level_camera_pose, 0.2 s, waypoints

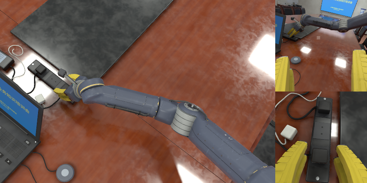R -148 1143 489, -51 77 38, 60 0 80, 57. L -87 937 -150, 35 13 93, 91 -30 -30, 110. Camera 1206, 12 91 39, 99 -13 0
R463786372449577538560500580057 L478734213535513593591470470110

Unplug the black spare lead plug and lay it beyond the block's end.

R463788372449577539560500580056
